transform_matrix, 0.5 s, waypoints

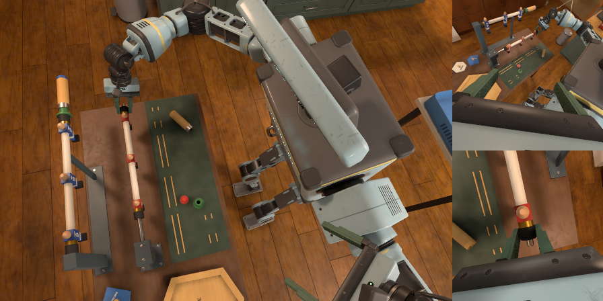R 563 -343 136, 21 33 -92, 98 -7 19, 31. L 253 292 556, 37 -65 -66, -83 -55 8, 110. Base. Camera 445 239 1075, -19 -32 -93, -95 31 9
right matrix: -0.003 0.979 0.205 0.563 0.942 -0.066 0.328 -0.343 0.335 0.195 -0.922 0.136; gripper: 0.031
left matrix: 0.416 -0.829 0.374 0.253 -0.517 -0.554 -0.653 0.292 0.748 0.078 -0.659 0.556; gripper: 0.110
base: 0.000 0.000 0.000

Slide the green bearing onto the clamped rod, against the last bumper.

right matrix: -0.004 0.979 0.206 0.564 0.942 -0.066 0.330 -0.336 0.337 0.195 -0.921 0.136; gripper: 0.045
left matrix: 0.419 -0.828 0.373 0.253 -0.515 -0.555 -0.653 0.291 0.748 0.081 -0.659 0.557
